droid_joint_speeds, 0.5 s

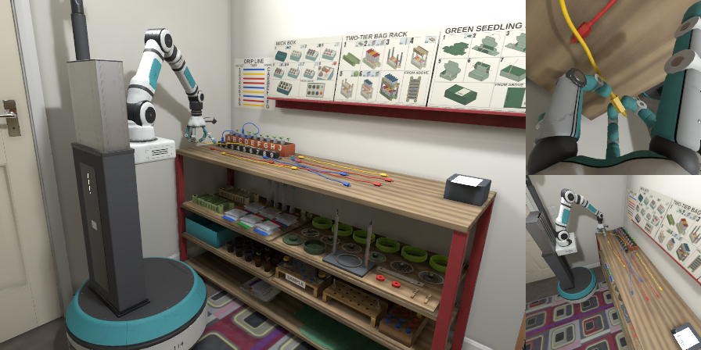R joints -25 24 109 1 46 -153, 519 228 835, 0 0 -100, -100 4 0, 22, tips 0 -18 133, 112 -36 130, 12 16 134, -12 15 134, -113 -36 129. Torso joints 563. Base. Camera -622 -1312 1173, 71 65 -27, 68 -74 2

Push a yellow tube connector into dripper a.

[0.00, 0.06, 0.01, 0.00, -0.07, 0.00, 0.97, 0.000, 0.002, 0.000, 0.000, 0.000, 0.000, -0.003, -0.004, -0.004, 0.004, -0.002, -0.003, 0.000, 0.000, 0.000, 0.000, 0.000, 0.000, 0.000]
